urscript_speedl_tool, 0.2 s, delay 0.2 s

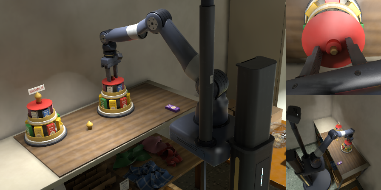R -207 689 1738, -1 100 -1, -54 -1 -84, 48. Base. Camera 890, -3 42 91, 100 6 0

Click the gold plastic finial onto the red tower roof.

speedl(in_tool([0.003, 0.001, -0.043, 0.00, 0.00, 0.00]), a=5)
rq_move(144)
set_base([0.000, 0.000, 0.00])
